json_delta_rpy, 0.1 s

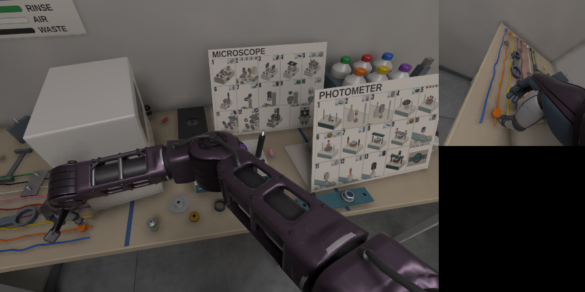R 403 294 64, 0 -1 -100, 40 92 -1, 30, tips 12 18 104, 20 61 105, 5 61 105, -9 34 55, -18 33 50. Base. Head -12 48. Camera 128 -16 564, 65 -14 -74, -21 -98 0

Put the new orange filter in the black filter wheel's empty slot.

{"arm": {"grip": 0.38}}
